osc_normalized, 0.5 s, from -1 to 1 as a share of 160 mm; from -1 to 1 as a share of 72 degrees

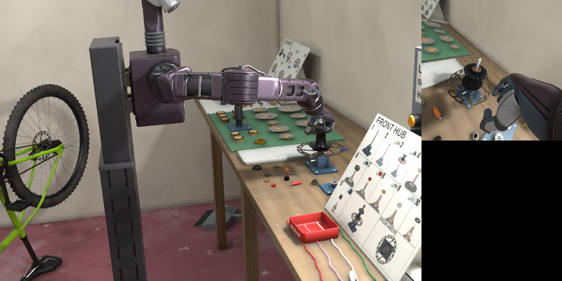R 514 -188 159, -12 28 -95, 92 38 0, 18, tips 13 18 91, 14 59 92, 6 37 62, -8 34 56, -18 33 50. Base. Camera -22 -1746 673, 12 94 -30, 99 -15 -6

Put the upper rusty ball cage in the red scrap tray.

[0.139, 0.281, 0.176, 0.030, 0.013, -0.007, 0.62, 0.007, 0.018, 0.001, -0.007, 0.001, 0.000, 0.000, 0.000, 0.000, 0.000, 0.000, 0.002, 0.000, 0.000, 0.000, 0.000, 0.000, 0.000]
